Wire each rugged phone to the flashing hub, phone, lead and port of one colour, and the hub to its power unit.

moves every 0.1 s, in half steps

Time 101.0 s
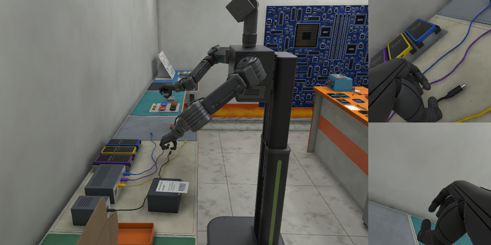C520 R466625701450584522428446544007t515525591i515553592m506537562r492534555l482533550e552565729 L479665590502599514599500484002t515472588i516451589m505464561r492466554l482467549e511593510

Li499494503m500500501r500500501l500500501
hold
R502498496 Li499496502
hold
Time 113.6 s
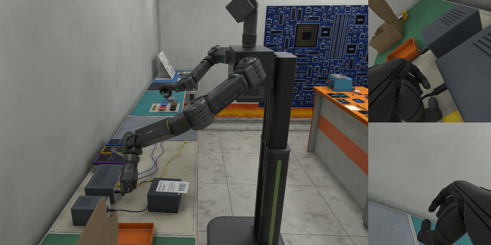C520 R466624701450584522428446544007t515525591i515553592m506537562r492534555l482533550e552565729 L442665495487599499497501600009t515476590i515445591m506463561r491465553l482467550e514588503

L520462501496530504500t500499500r500500501e525458452
L520464503494538506500r500500501
L522466503492542508500
L522466505491544511500
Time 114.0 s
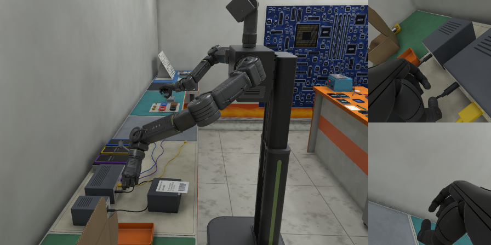C520 R466624701450584522428446544007t515525591i515553592m506537562r492534555l482533550e551565729 L445659495484599498514504599007t514475590i515446591m506463563r492465555l482467550e519582495

L524466505491546511500r500501501
L522464507491546511500
L522464507491546511500
L522464507491546511500
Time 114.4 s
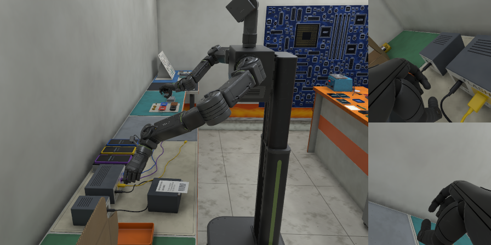C520 R466624701450584522428446544007t515525591i515553592m506537562r492534555l482533550e551565729 L448654496478597498537511592007t514475590i515446591m506463563r492466555l482467550e526578488

L522464507491546513500
L524464505491546513500
L522466505491544511500
L520470505492538508500
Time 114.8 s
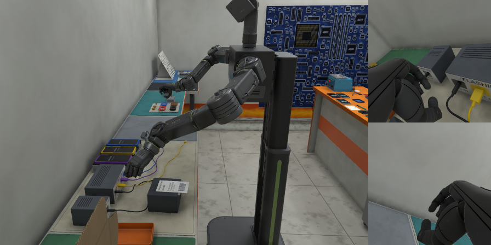C520 R466624701450584522428446544007t515525591i515553592m506537562r492534555l482533550e551565729 L451648497471596499557518580007t514475590i515446591m506463563r492466555l482467550e535575482

L516476505494530506500
hold
L506492500498510504500
L504496500
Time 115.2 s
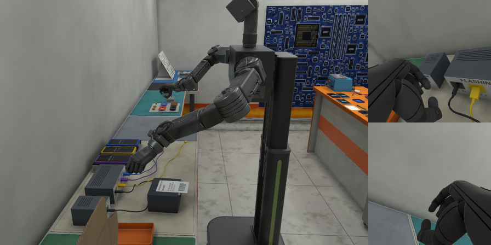C520 R466624701450584522428446544007t515525591i515553592m506537562r492534555l482533550e551565729 L452645498469595500567522571007t514475590i515446591m506463563r492466555l482467550e539573480

hold
hold
L502498500
hold
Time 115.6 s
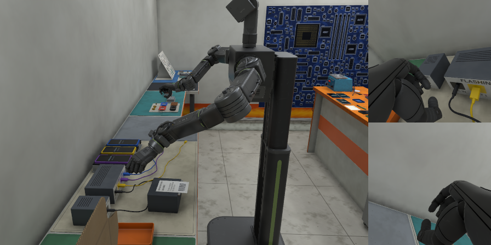C520 R466624700450584522428446544007t515525591i515553592m506537562r492534555l482533550e551565729 L452645497468595500567522571007t514475590i515446591m506463563r492466555l482467550e540573479

B500494500
B500485500
B500473500
B501462500
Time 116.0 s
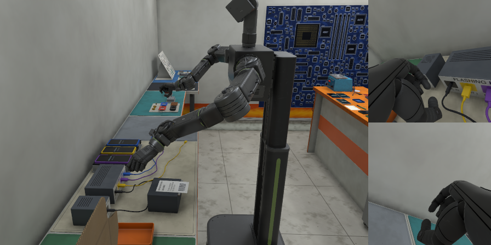C520 R466624707450584523428446544007t515525591i515553592m506537562r492534555l482533550e552565734 L453646504468595501567522571007t514475590i515446591m506463563r492466555l482467550e540573485

B501451500
B501444500
B500438500
B501435501
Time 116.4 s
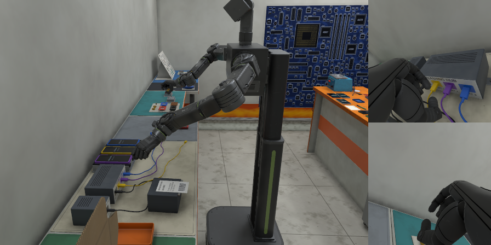C520 R466624731450584522428446544007t515525591i515553592m506537562r492534555l482533550e552565756 L453645528468595500567522571007t514475590i515446591m506463563r492466555l482467550e540573507

B501433501
B501434500
B500436500
B501441500
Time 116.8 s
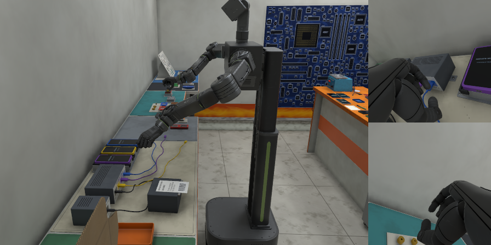C520 R467625759450584522428446544007t515525591i515553592m506537562r492534555l482533550e553565783 L454645555468595500567523571007t514475590i515446591m506463563r492466555l482467550e541573534

B501448500
B501456500
B500465500
B500476500
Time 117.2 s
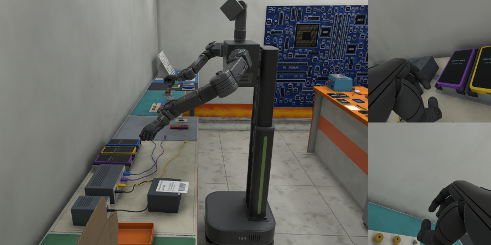C520 R467625776450584522428446544007t515525591i515553592m506537562r492534555l482533550e553565802 L454645573468595500567523571007t514475590i515446591m506463563r492466555l482467550e542573553

B500489500
hold
hold
hold
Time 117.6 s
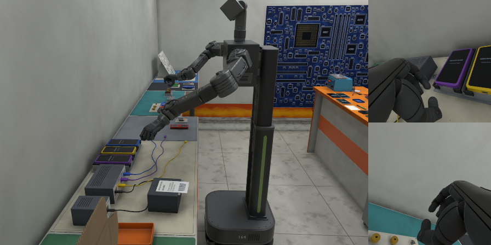C520 R467624776450584522428446544007t515525591i515553592m506537562r492534555l482533550e553565805 L455646573468595500567522571007t514475590i515446591m506463563r492466555l482467550e542573556

hold
hold
L502492528498504504500t500501500i500499500
L501492550494510508500
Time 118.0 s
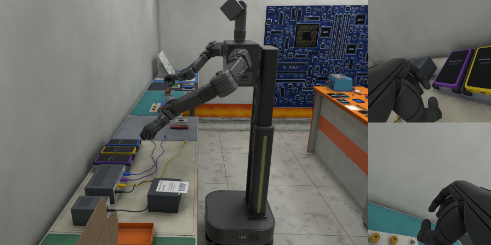C520 R468624777450584522428446544007t515525591i515553592m506537562r492534555l482533550e553565805 L454645575467594500567523570008t514475590i515446591m506463563r492466555l482467550e542573556

L499492582493516514500
L498492606491522519500
L497496624491526523500
L498502634491528525500e454536533
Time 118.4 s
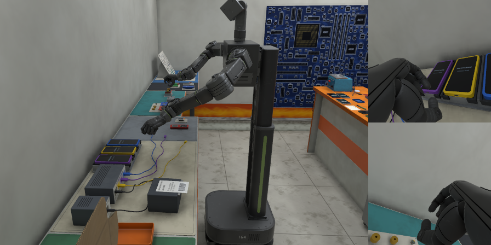C520 R467624777450584522428446544007t515525591i515553592m506537562r492534555l482533550e553565805 L453644591459591500572533561009t514476590i515445591m506463563r492466555l482467550e538576558

L498510638495528522500
L496516638497530518500
L496522636501530510500
L494528637500530502500e443540555
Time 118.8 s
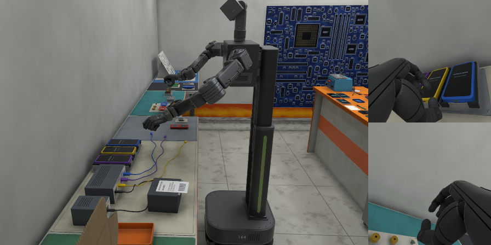C520 R467624777450584522428446544007t515525591i515553592m506537562r492534555l482533550e553565805 L452647612451587505577541549009t514476590i515445591m506463563r492466555l482467550e530583564

L494532635502528494500e441534560
L494538631503528486500e440528564
L491540627503528476500e440522566
L491542619500526468500e440516570
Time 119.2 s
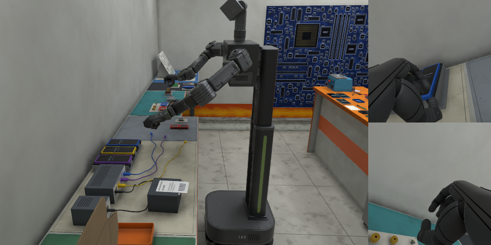C520 R467624777450584522428446544007t515525591i515553592m506537562r492534555l482533550e553565805 L451653633459591513587534537009t514476590i515445591m506463563r492466556l482467550e521588574

L491542613498524462500e438510574
L492544605498522458500e440506578
L492546597498520458500e444502577
L491544587496518460500
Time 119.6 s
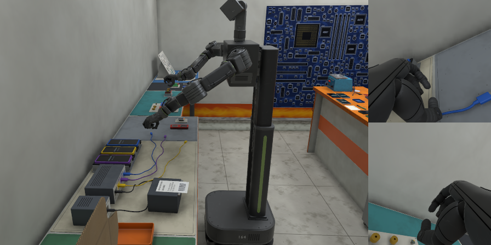C520 R467624777450584522428446544007t515525591i515553592m506537562r492534555l482533550e553565805 L450660649481597515595514526009t514476590i515445591m506463563r492466556l482467550e512589585

L494538572496516466500
L495528556496512472500
L500518534
hold
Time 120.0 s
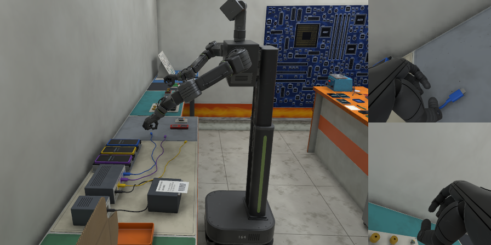C520 R467625777450584522428446544007t515525591i515553592m506537562r492534555l482533550e553565805 L449665658496599513598501520009t514476590i515445591m506463563r492466556l482467550e507590595

hold
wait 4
L502500496
hold
L502500494
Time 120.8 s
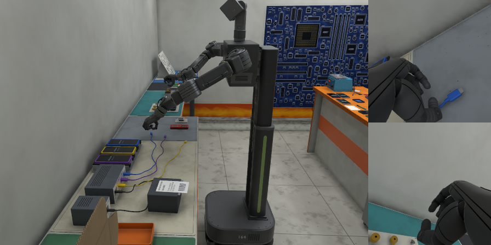C520 R467624777450584522428446544007t515525591i515553592m506537562r492534555l482533550e553565805 L449665658497599513598500520009t514476590i515445591m506463563r492466556l482467550e506590595

hold
hold
hold
hold
L502514508494500498500
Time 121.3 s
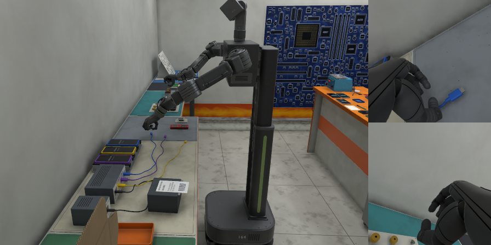C520 R467624777450584522428446544007t515525591i515553592m506537562r492534555l482533550e553565805 L449665658497599513598500520009t514476590i515445591m506463563r492466556l482467550e506590595

L505530516488500497500
L505542520488500497500
L505544518490500499500
L505538510
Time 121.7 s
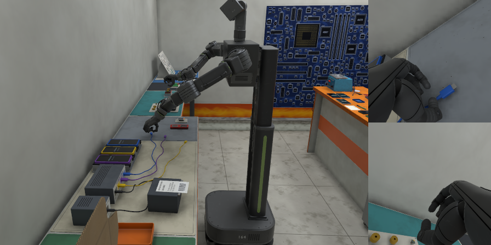C520 R467625777450584522428446544007t515525591i515553592m506537562r492534555l482533550e553565805 L450671660499600508598500520009t514476590i515445591m506463563r492466556l482467550e506593601

L504528504e497512522
L504518500
hold
hold
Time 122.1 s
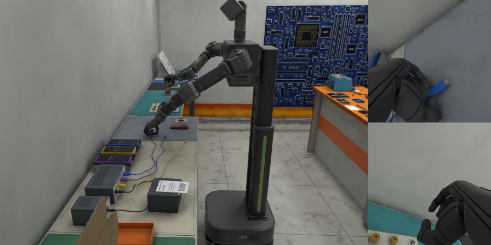C520 R468624777450584522428446544007t515525591i515553592m506537562r492534555l482533550e553565805 L450675661498600507598500520009t514476590i515445591m506463563r492466556l482467550e505594603

hold
Lt500498500i500502500
Lt500495500i500504500
hold
Li500504500
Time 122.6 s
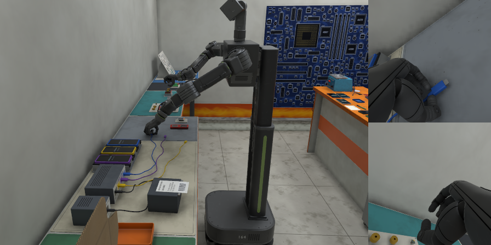C520 R467624777450584522428446544007t515525591i515553592m506537562r492534555l482533550e553565805 L450675661498600507598500520003t514472590i515448591m506463563r492466556l482467550e505594603

Li500504500
Li500504500
Lt500504500i500504500
Li500504500
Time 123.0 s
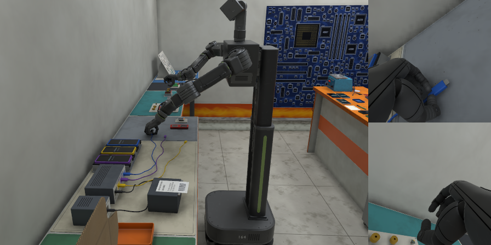C520 R467624777450584522428446544007t515525591i515553592m506537562r492534555l482533550e553565805 L450675661498600507598500520001t514472590i515452591m506463563r492466556l482467550e505594603

Li500504500
Li500504500
Lt500499500i500501500
Lt501495498i501503498m500500498r500500499l500500499
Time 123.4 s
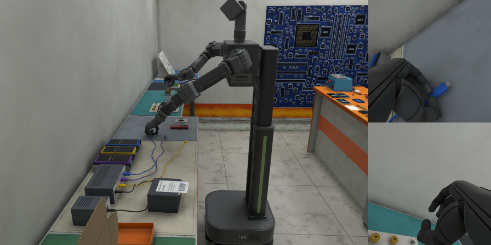C520 R467624777450584522428446544007t515525591i515553592m506537562r492534555l482533550e553565805 L450675661498600507598500520002t514474590i516455591m506463563r492466555l482467550e505594603

Lt501491497i501506496m500500497r500500497l500500498
Lt501490496i502508495
L502496498t501495499i501504499m500500497l501500498
L502486498m500500497r500500498l501500498
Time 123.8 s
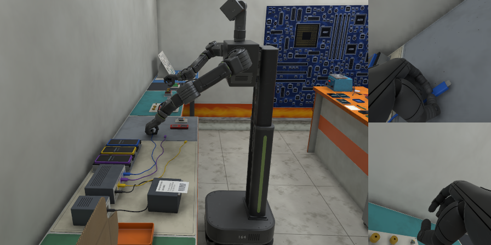C520 R467624777450584522428446544007t515525591i515553592m506537562r492534555l482533550e553565805 L450675661498600507598500520000t515470589i516457591m506463559r492467553l482467548e505594603

L502472498t501495498i501505498r500500498
L502448494500496500500t501493498i501506497m500500497r500500498l500500498
L501428490500490500500t501493497i501507496r500500498l500500498
L503408480504482502500t500492497m500500497r500500498
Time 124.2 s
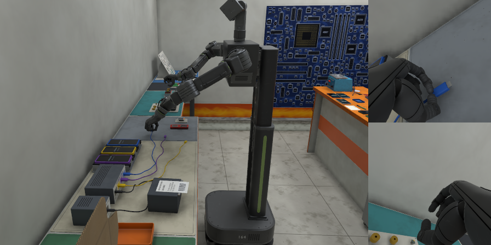C520 R467624777450584522428446544007t515525591i515553592m506537562r492534555l482533550e553565805 L450667660498600507597500522000t515470590i517457591m506463556r492467550l482467545e505592601

L504402468508476504500t501491496i500508495r500500498l500500498e501456454
L503416452518472507500t501490495i502509494m500500498r500499498l500499498e512464439
L506440440527468510500m500499498e526476430
L506464430531466512500
